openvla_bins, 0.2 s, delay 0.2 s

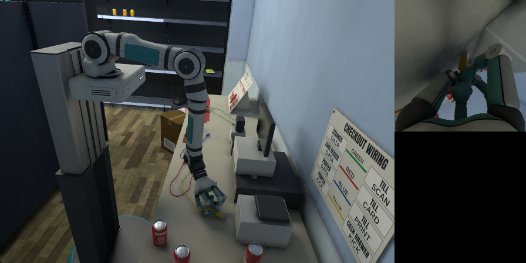R 71 327 961, 35 85 -39, 2 -43 -90, 24, tips 0 24 110, 19 -10 106, 8 8 132, 15 -19 75, -8 -3 132. Base. Camera 760, 5 -88 -46

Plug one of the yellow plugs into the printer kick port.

130 126 127 124 120 129 39 128 128 128 128 128 128 128 128 128 128 128 128 128 128 128 128 128 128
